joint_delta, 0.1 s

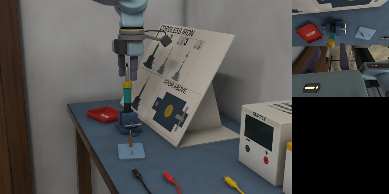R joints -69 60 -54 70 23 85 158, 518 441 157, 1 0 -100, 23 -97 0, 54. Torso joints 513. Camera 258 -509 359, 29 92 -26, 95 -30 0

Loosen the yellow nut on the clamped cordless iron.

R501514505485504504509484
